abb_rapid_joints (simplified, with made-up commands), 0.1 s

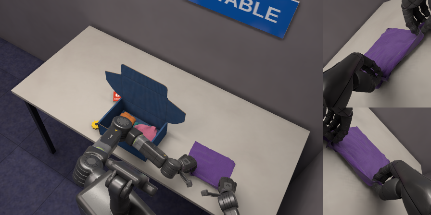R joints 56 48 -72 109 40 -49 36, 496 -132 829, 11 7 -99, 85 51 13, 0, tips 16 49 121, 24 58 125, 5 56 125, -12 52 122, -28 54 109. L joints 64 29 -89 115 18 -85 86, 453 39 828, 13 -1 -99, -99 5 -13, 0, tips 16 -50 121, 24 -57 125, 3 -55 125, -13 -51 122, -27 -53 109. Torso joints 283. Base. Camera -168 -320 2297, 43 40 -81, 72 -69 4
T_ROB_R: MoveAbsJ [56.1,48.3,-72.0,109.1,39.9,-49.2,35.9], v10, fine, tool0;
T_ROB_R: g_MoveTo 0.0;
T_ROB_R: Set_thumb [16.4,48.8,120.8];
T_ROB_R: Set_index [23.8,57.9,125.5];
T_ROB_R: Set_middle [4.6,55.7,124.8];
T_ROB_R: Set_ring [-12.4,51.6,121.6];
T_ROB_R: Set_little [-28.0,53.6,109.0];
T_ROB_L: MoveAbsJ [64.3,28.6,-88.6,114.9,17.7,-84.8,85.7], v10, fine, tool0;
T_ROB_L: g_MoveTo 0.0;
T_ROB_L: Set_thumb [15.5,-49.7,120.7];
T_ROB_L: Set_index [24.2,-57.0,125.4];
T_ROB_L: Set_middle [3.5,-54.7,124.6];
T_ROB_L: Set_ring [-12.7,-50.7,122.0];
T_ROB_L: Set_little [-27.2,-52.6,109.3];
Set_torso [283.3];
Set_base [0.0,0.0,0.0];

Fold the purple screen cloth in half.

T_ROB_R: MoveAbsJ [55.6,48.6,-72.1,109.6,39.8,-49.4,36.1], v80, fine, tool0;
T_ROB_R: Set_thumb [19.2,70.4,108.8];
T_ROB_R: Set_index [19.5,40.2,118.2];
T_ROB_R: Set_middle [4.4,48.1,121.4];
T_ROB_R: Set_little [-28.0,53.6,109.1];
T_ROB_L: MoveAbsJ [63.8,28.3,-88.8,115.2,17.7,-85.5,85.9], v80, fine, tool0;
T_ROB_L: Set_thumb [18.8,-71.1,108.6];
T_ROB_L: Set_index [20.1,-39.1,117.3];
T_ROB_L: Set_middle [4.1,-47.6,120.6];
T_ROB_L: Set_ring [-12.7,-51.1,122.0];
Set_base [0.1,0.0,0.0];
